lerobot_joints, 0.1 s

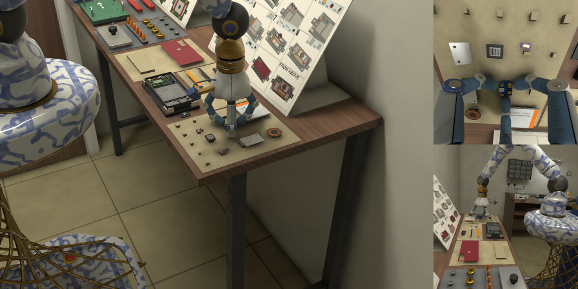R joints 19 41 -6 108 7 31 -93, 468 -181 807, 0 -1 -100, 44 90 -1, 31, tips 0 -24 132, 20 12 133, -20 12 133. Torso joints 526. Base. Camera 36 -980 1436, 36 72 -60, 89 -45 -2
{"j1.pos": 19.2, "j2.pos": 40.9, "j3.pos": -5.7, "j4.pos": 108.3, "j5.pos": 6.6, "j6.pos": 30.9, "j7.pos": -92.8, "grip.pos": 22, "thumb_x.pos": 0.0, "thumb_y.pos": -23.8, "thumb_z.pos": 132.3, "index_x.pos": 20.2, "index_y.pos": 11.5, "index_z.pos": 132.5, "middle_x.pos": -19.8, "middle_y.pos": 11.5, "middle_z.pos": 132.6, "t1.pos": 525.7, "forward.pos": 0.0, "left.pos": 0.0, "turn_left.pos": 0.0}

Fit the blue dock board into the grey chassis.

{"j1.pos": 19.2, "j2.pos": 40.8, "j3.pos": -5.7, "j4.pos": 108.4, "j5.pos": 6.6, "j6.pos": 30.9, "j7.pos": -92.8, "grip.pos": 15, "thumb_x.pos": 0.0, "thumb_y.pos": -18.8, "thumb_z.pos": 132.3, "index_x.pos": 16.2, "index_y.pos": 9.5, "index_z.pos": 132.5, "middle_x.pos": -15.8, "middle_y.pos": 8.5, "middle_z.pos": 132.6, "t1.pos": 525.7, "forward.pos": 0.0, "left.pos": -0.1, "turn_left.pos": 0.0}
